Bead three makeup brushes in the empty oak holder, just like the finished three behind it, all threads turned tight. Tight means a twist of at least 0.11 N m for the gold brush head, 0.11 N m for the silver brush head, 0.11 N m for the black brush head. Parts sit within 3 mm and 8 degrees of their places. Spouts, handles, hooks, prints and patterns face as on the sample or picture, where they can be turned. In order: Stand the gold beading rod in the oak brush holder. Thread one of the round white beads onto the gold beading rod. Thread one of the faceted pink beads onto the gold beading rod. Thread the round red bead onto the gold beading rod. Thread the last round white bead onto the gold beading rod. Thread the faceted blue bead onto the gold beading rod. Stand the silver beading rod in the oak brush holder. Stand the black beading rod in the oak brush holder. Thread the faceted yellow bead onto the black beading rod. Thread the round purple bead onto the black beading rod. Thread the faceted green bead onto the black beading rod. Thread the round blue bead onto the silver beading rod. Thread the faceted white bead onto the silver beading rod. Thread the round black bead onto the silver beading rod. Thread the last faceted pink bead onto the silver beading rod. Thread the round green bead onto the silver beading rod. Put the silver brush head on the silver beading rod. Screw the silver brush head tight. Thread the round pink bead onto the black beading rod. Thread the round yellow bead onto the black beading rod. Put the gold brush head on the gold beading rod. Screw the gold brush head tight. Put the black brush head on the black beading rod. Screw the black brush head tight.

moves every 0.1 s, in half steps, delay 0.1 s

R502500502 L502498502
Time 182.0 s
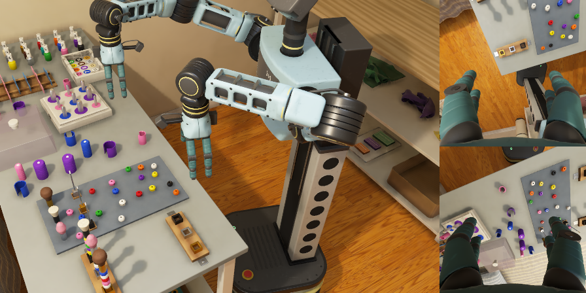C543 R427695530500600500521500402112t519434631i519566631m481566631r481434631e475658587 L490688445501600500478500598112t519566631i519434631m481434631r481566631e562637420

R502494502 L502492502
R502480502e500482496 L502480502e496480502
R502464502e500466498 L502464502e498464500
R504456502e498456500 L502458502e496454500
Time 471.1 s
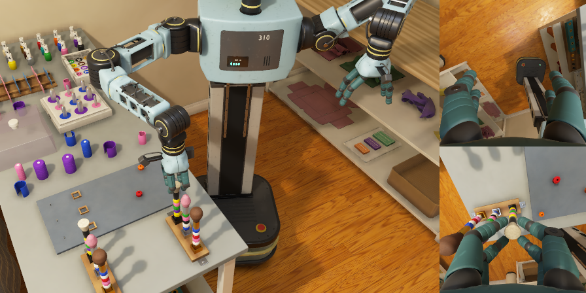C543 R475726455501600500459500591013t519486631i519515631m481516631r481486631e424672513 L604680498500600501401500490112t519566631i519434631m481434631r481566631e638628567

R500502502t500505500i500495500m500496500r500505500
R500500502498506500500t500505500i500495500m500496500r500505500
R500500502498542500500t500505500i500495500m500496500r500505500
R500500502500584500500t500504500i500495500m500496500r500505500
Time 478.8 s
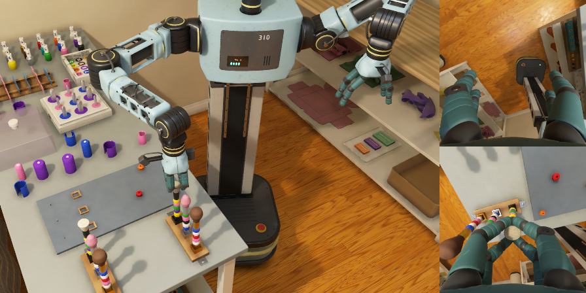C543 R475727455501600500482500598000t519493632i519506632m481507631r481493631e424672513 L604680498500600501401500490112t519566631i519434631m481434631r481566631e638628567

R500498502500626500500
R498498502500626500500e502498498
R500498504500626500500
R500498504500626500500
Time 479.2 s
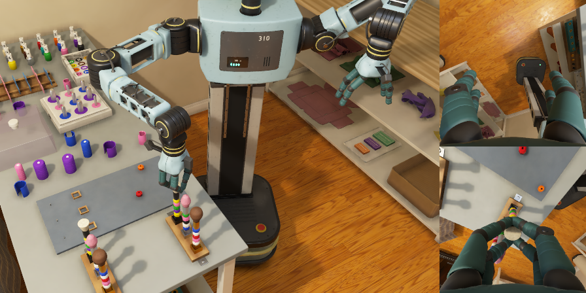C543 R475727455500600500557500582000t519494631i519505632m481506631r481495631e424672513 L604680498500600501401500490112t519566631i519434631m481434631r481566631e638629567

R500498502500626500500e504496498 Le498500496
R500498502500626500500
R500498502500626500500
R500498502500626500500
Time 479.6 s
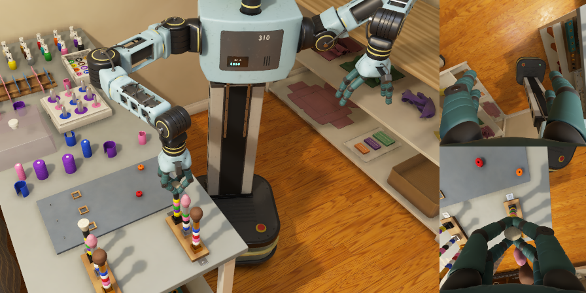C543 R475727455500600500596500528000t519494631i519505632m481506631r481495631e424671513 L604680498500600501401500490112t519566631i519434631m481434631r481566631e638628567

R500498502500626500500e502496500
R500498502500626500500
R500498502500626500500
R500498502500626500500
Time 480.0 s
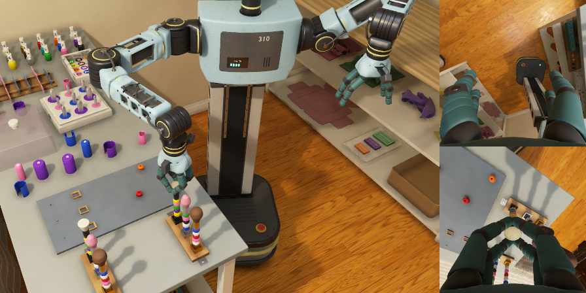C543 R475727455499600500583500444000t519494631i519505632m481506631r481495631e425671513 L604680498500600501400500490112t519566631i519434631m481434631r481566631e638629567

R498498502500626500500e502496498
R498498502500626500500
R500498502498626500500
R500500502498626500500
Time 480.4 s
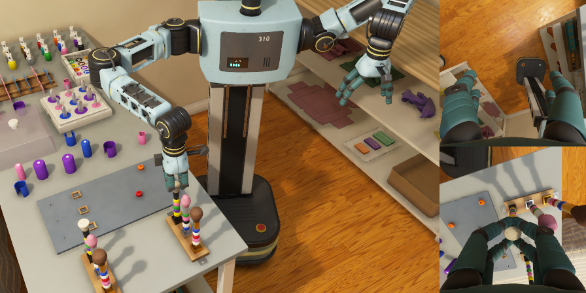C543 R475727455499600501519501402000t519494631i519505632m481506631r481495631e425671513 L604680498500600501401500490112t519566631i519434631m481434631r481566631e638629567

R500500502500626500500e502498498
R500500504500624500500
R500498504500624500500
R500498502500626500500
